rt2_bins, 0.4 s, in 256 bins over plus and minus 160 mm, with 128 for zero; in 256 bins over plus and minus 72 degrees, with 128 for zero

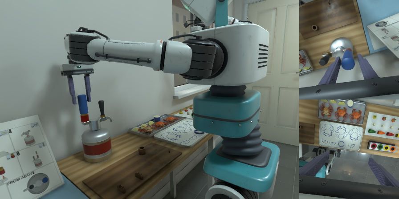R 329 -370 482, 0 0 -100, 0 -100 0, 128. L 587 298 300, 0 0 -100, 17 99 0, 55. Base. Camera -166 671 441, 65 -73 -20, -75 -66 -6

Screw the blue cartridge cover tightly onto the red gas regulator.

0 128 128 128 128 128 128 0 117 127 155 128 128 137 146 128 128 128
